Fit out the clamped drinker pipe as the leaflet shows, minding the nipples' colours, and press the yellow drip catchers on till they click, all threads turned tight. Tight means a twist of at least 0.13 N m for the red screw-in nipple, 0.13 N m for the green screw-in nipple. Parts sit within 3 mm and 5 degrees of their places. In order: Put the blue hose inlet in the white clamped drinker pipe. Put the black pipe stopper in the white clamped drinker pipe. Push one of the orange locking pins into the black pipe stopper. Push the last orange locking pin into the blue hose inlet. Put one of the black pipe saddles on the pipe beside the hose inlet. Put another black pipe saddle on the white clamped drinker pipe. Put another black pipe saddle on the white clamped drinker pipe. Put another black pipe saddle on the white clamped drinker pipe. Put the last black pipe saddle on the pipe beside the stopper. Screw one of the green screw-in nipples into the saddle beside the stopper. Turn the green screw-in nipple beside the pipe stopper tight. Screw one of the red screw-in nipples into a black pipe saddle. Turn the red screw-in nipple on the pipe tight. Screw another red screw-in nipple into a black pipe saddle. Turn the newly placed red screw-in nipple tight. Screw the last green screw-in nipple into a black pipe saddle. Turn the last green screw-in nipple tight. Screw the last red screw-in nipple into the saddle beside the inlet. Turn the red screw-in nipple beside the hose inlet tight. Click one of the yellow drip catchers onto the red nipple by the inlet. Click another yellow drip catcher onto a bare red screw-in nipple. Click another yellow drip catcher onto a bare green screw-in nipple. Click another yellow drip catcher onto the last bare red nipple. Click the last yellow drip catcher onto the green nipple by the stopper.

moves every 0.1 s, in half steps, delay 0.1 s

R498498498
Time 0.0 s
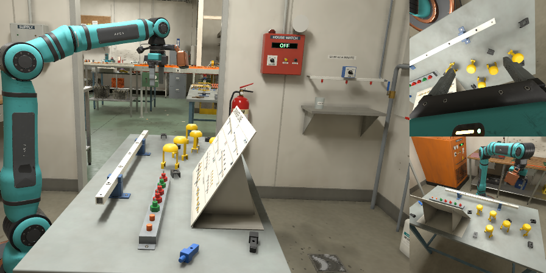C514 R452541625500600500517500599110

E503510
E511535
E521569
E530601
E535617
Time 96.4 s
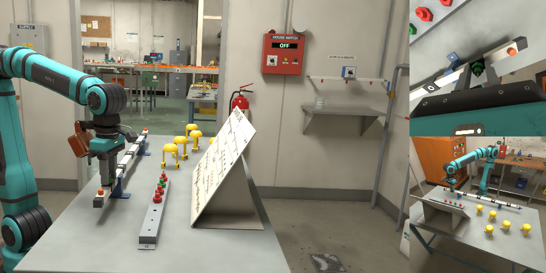C514 R439597479500600500475500403032

R497498503500430500500
R498500502500396500500
R498498500500372500500
R498498500500360500500
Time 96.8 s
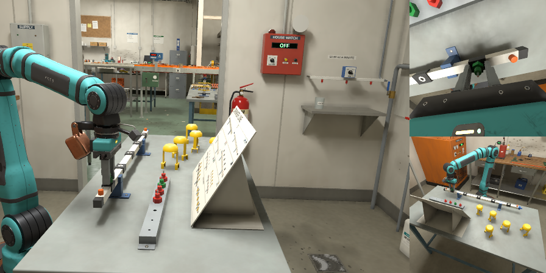C514 R438597480500600501524501403032

R498498501498356500500
R497498501498354499500
R499498502498354499500
R498498501500354500500
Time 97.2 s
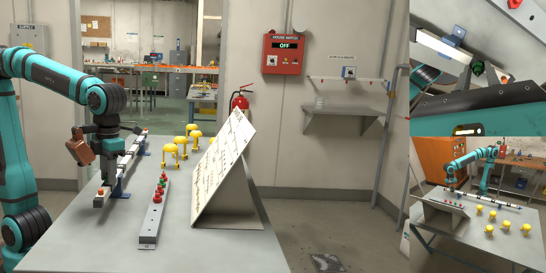C514 R438597480500600500581500442032

R498498501500354500500
R498498501500354500500
R498498500500354500500
R498498500500354500500
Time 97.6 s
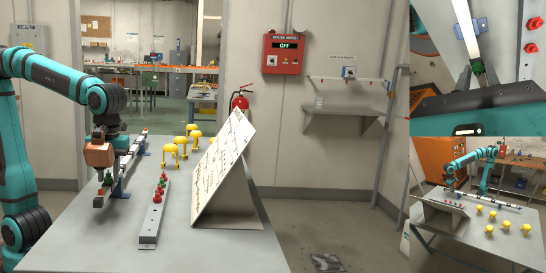C514 R438597480500600500598500520032

R498498499500354500500
R497498501501354498500
R497498500501354498500
R498498501502354499500
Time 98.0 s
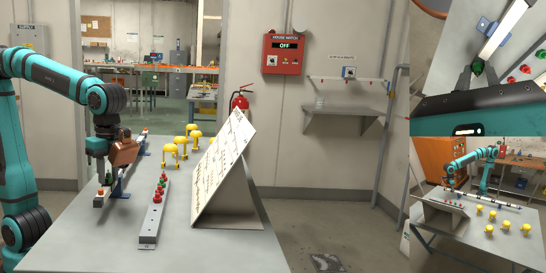C514 R438597480500600500552500585032

R498498501500354500500
R498498500500354500500
R498498500500354500500
R498498500500354500500
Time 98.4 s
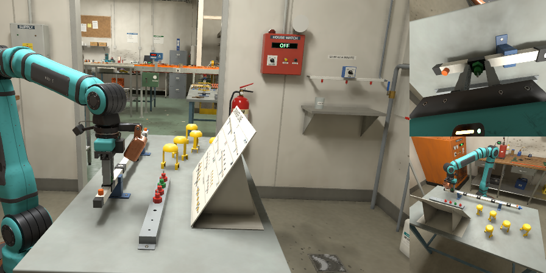C514 R438597480500600500474500596032

R499498502500356500500
R499498502500356500500
R499498501500354500500
R498498501500358500500
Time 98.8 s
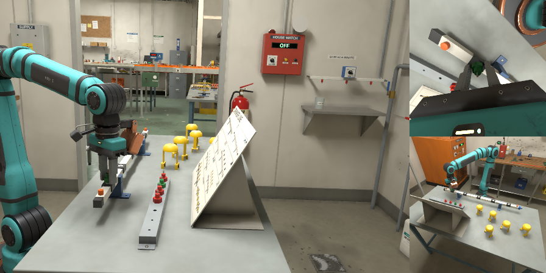C514 R438597480500600500412500547032

R498498501500374500500
R498498500500400500500
R498498500500436500500
R498498500500468500468
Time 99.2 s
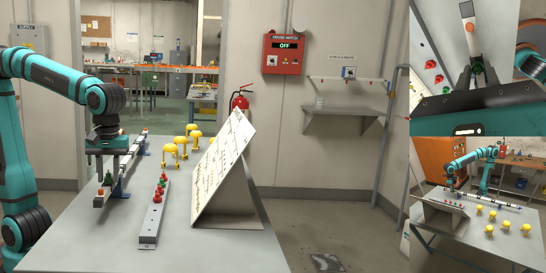C514 R438597480500600500402500481032

hold
hold
hold
R498498501500510500500
